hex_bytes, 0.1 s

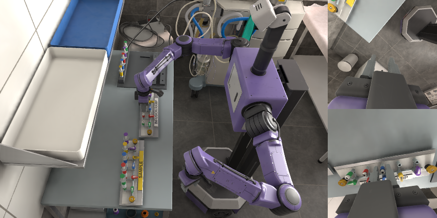R -64 1107 906, 0 100 0, -1 0 100, 22. L 140 997 423, 0 100 0, 86 0 52, 38. Camera 1159, 3 78 63, 100 -4 0

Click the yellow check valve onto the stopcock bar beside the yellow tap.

800800773800800800C32800800800800800800988
